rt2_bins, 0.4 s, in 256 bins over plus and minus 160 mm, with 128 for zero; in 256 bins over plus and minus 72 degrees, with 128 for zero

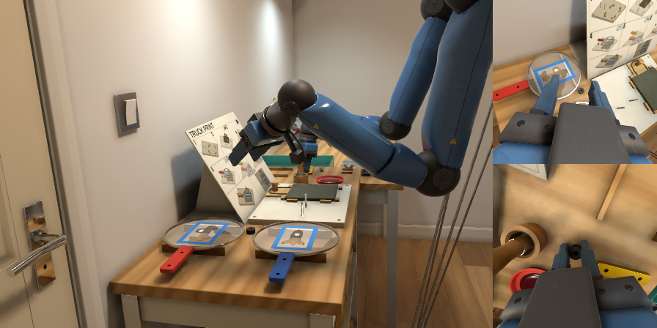R 516 -410 16, 17 10 -98, 50 -86 0, 23. L 550 201 224, 65 -44 -62, -56 -83 0, 52. Base. Camera 257 1170 443, 28 -93 -23, -96 -27 -6

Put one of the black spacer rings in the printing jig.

0 126 130 142 128 128 128 254 128 128 128 128 128 128 114 128 128 128
